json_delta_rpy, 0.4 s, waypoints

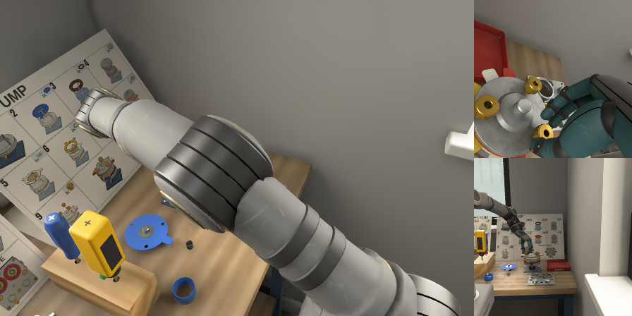R 478 -207 110, 1 -1 -100, -70 -72 0, 21, tips 13 22 105, 20 56 105, 6 56 105. Base. Camera 143 204 638, 33 -64 -69, -90 -43 -3

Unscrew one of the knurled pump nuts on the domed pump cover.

{"arm": {"position": {"x": -0.2, "y": 2.4, "z": -2.8}, "rotation": {"roll": 0.5, "pitch": 0.7, "yaw": -35.8}, "grip": 0.25, "thumb": {"thumb_x": 0.6, "thumb_y": 0.9, "thumb_z": -0.6}, "index": {"index_x": 0.0, "index_y": 0.1, "index_z": 0.0}, "middle": {"middle_x": -0.7, "middle_y": 0.0, "middle_z": 0.1}}, "base": {"forward": 0.0, "left": 0.1, "turn_left": 0.0}}
